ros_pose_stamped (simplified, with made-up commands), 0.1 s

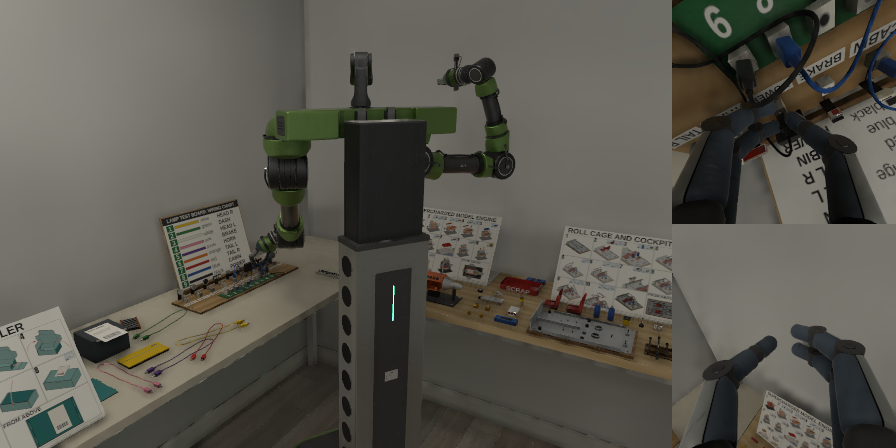R 298 -551 821, 86 -50 -13, -49 -87 8, 15, tips 0 -16 145, 12 16 147, -12 15 147. L 709 142 47, 36 32 -87, -6 94 32, 5, tips 0 9 145, 12 -17 146, -12 -10 144. Base. Camera -1333 750 804, 87 -42 -26, -44 -90 -1
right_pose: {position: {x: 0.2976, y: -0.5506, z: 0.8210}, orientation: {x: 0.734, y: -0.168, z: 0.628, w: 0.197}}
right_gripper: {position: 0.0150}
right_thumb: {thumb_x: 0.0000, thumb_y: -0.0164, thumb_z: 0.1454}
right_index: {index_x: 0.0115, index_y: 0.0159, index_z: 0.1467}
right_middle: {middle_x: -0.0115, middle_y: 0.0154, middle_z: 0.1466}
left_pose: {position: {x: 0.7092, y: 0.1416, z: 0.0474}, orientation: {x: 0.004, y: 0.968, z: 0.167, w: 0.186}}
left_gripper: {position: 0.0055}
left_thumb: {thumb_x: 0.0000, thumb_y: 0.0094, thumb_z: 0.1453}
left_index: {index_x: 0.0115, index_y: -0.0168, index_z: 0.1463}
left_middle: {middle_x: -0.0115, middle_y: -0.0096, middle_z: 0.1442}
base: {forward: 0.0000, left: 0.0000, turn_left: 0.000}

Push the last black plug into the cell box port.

right_pose: {position: {x: 0.2985, y: -0.5502, z: 0.8212}, orientation: {x: 0.734, y: -0.168, z: 0.628, w: 0.196}}
left_pose: {position: {x: 0.7102, y: 0.1417, z: 0.0407}, orientation: {x: 0.004, y: 0.969, z: 0.167, w: 0.182}}
left_gripper: {position: 0.0000}
left_thumb: {thumb_x: 0.0000, thumb_y: -0.0027, thumb_z: 0.1406}
left_middle: {middle_x: -0.0115, middle_y: 0.0103, middle_z: 0.1345}
base: {forward: 0.0000, left: 0.0001, turn_left: 0.000}
